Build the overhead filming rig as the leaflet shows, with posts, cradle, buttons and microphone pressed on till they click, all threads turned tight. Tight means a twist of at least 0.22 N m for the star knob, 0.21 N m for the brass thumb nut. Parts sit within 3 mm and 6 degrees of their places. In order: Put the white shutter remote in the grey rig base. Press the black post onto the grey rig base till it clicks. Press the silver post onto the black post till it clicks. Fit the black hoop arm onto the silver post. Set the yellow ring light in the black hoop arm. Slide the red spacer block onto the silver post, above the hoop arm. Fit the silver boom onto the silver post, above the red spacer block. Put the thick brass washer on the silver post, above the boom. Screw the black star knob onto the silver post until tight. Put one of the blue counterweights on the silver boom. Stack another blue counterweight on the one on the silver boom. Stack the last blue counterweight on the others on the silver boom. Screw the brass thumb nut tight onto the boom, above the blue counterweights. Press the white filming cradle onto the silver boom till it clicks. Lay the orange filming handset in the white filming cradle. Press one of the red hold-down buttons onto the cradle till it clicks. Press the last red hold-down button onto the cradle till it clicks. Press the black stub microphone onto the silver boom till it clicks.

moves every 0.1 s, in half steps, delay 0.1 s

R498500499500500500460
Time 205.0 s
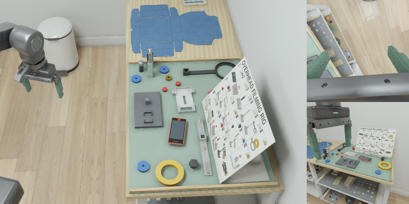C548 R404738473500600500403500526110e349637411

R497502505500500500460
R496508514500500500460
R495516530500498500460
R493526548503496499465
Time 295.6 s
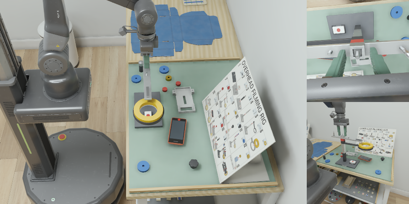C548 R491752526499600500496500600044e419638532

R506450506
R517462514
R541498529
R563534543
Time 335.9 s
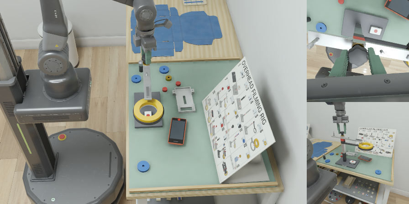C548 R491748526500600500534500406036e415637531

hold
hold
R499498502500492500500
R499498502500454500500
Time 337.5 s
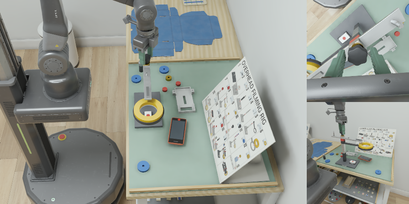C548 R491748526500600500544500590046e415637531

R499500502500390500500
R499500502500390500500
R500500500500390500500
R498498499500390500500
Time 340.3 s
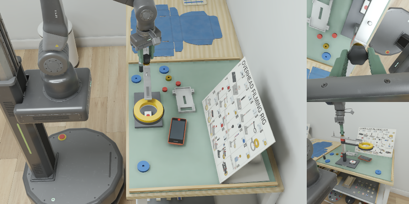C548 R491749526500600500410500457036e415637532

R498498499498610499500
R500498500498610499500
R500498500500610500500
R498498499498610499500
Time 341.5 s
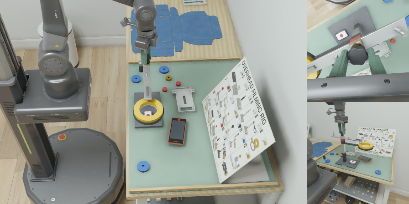C548 R491749526500600501542499591036e415637531

R498498499497568501500
R498498499497566501500
R498498499497564501500
R497498501499564502500
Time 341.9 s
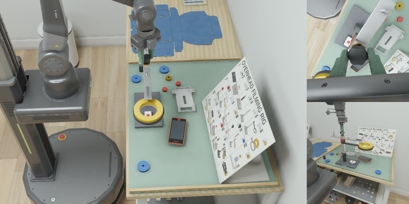C548 R491749526500600500582499557036e415637531

R497498501499564502500
R497498501499564502500
R497498501499566502500
R498498499499566502500
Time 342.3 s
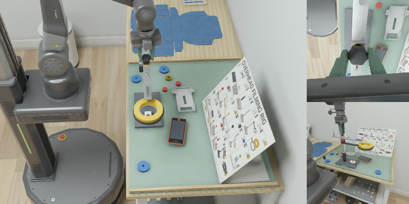C548 R491749526500600500599500512036e415637531

R498498499500564500500
R499498502500564500500
R499498502500566500500
R500498500500566500500
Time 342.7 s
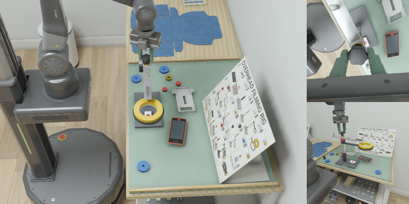C548 R491749526500600500593500464036e415637531

R500498500500566500500
R500498500500566500500
R499498502500566500500
R500498500500566500500
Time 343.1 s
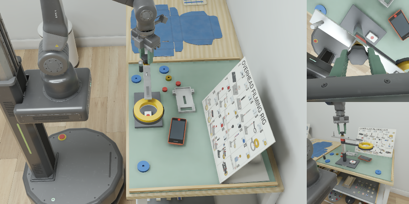C548 R491749526500600500565500424036e415637531

R500498500500562500500
R500498500500540500500
hold
R500498500500506500500
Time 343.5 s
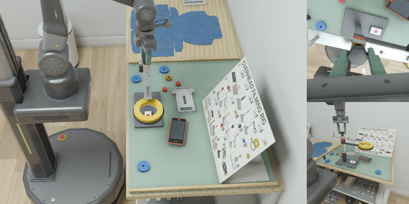C548 R491749526500600500536500407036e416637532

hold
R500498500500496500500
R500498500500456500500
R500498500500410500500
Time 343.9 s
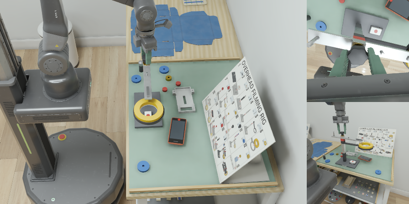C548 R491749526500600500540500408036e416637532

R500498500500388500500
R500498500500384500500
R499498502500384500500
R499498502500386500500
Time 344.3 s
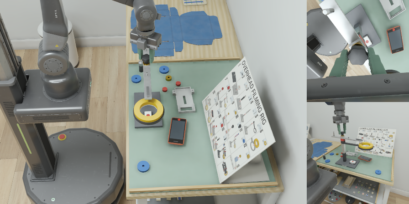C548 R491749526500600500595500467036e415637532

R500498500502386501500
R500498500502386501500
R497498501500386500500
R497498501499386502500
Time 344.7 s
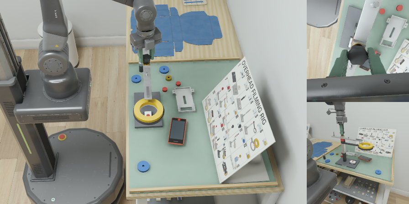C548 R491749526501600500586499551036e415637531

R500498500499386502500
R500498500499394502500
R498498499499434502500
hold
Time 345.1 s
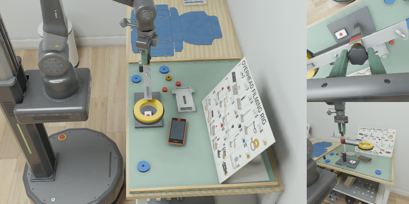C548 R491749526500600501524499597036e415637531

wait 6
R498498499497500501511
hold
hold
hold
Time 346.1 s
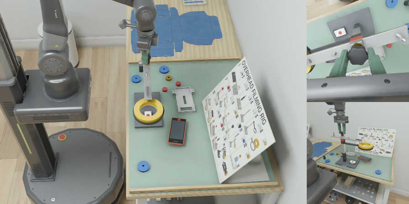C548 R491749526500600501520499598036e415637531

hold
R497498501
R497498501500474500500
R498500499500430500500
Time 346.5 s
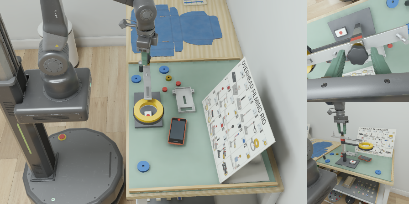C548 R491748526500600500518500598047e415637531

R500500500500402500500
R499500502500394500500
R499500502500392500500
R498500499500390500500
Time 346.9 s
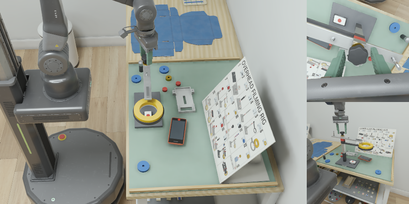C548 R491748526500600500447500585047e415637531

R498498499500390500500
R498498499500392500500
R500500500500392500500
R500500500500392500500
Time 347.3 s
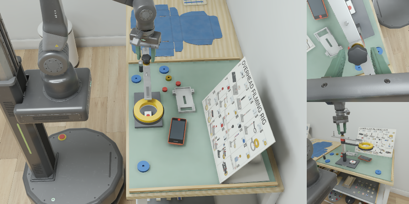C548 R491748526500600500402500518047e415637531

R500500500500392500500
R498498499500392500500
R498498499500392500500
R499500502500392500500
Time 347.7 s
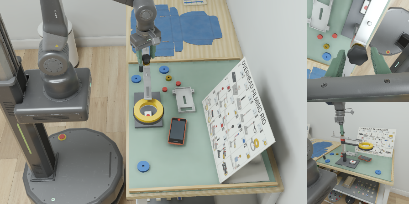C548 R491748526500600500420500440047e415637531

R499500502500416500460
R500500500500460500460
R498498499500490500460
hold
